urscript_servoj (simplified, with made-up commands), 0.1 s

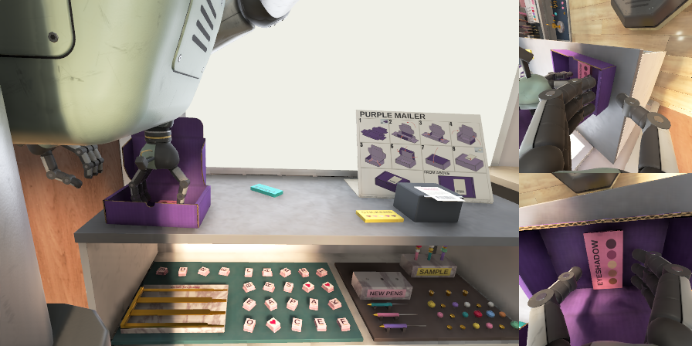R joints 95 -2 -119 82 -62 8 89, 502 46 761, 0 0 -100, 7 100 0, 74, tips 0 -45 145, 23 47 146, 0 47 146, -23 48 146. L joints 86 68 -104 111 -48 19 46, 465 211 831, 0 -60 -80, -1 80 -60, 31, tips 0 25 145, 23 -23 146, 0 -23 146, -23 -23 146. Torso joints 671. Base. Camera -163 -166 1029, 96 -4 -28, -4 -100 4
right: servoj([1.6530, -0.0341, -2.0734, 1.4387, -1.0783, 0.1404, 1.5605])
right: rq_move(105)
right: set_thumb([0.000, -0.045, 0.145])
right: set_index([0.023, 0.047, 0.146])
right: set_middle([0.000, 0.047, 0.146])
right: set_ring([-0.023, 0.048, 0.146])
left: servoj([1.5081, 1.1849, -1.8159, 1.9430, -0.8440, 0.3354, 0.8007])
left: rq_move(193)
left: set_thumb([0.000, 0.025, 0.145])
left: set_index([0.023, -0.023, 0.146])
left: set_middle([0.000, -0.023, 0.146])
left: set_ring([-0.023, -0.023, 0.146])
set_torso([0.671])
set_base([0.000, 0.000, 0.0000])

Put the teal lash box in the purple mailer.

right: servoj([1.7236, 0.0189, -2.0099, 1.5529, -1.1394, 0.1570, 1.6076])
right: rq_move(110)
right: set_thumb([0.000, -0.046, 0.145])
right: set_index([0.023, 0.044, 0.146])
right: set_middle([0.000, 0.044, 0.146])
right: set_ring([-0.023, 0.044, 0.146])
left: servoj([1.5081, 1.1853, -1.8157, 1.9442, -0.8436, 0.3348, 0.8015])
left: rq_move(192)
left: set_ring([-0.023, -0.023, 0.147])
set_base([0.000, 0.000, -0.0001])
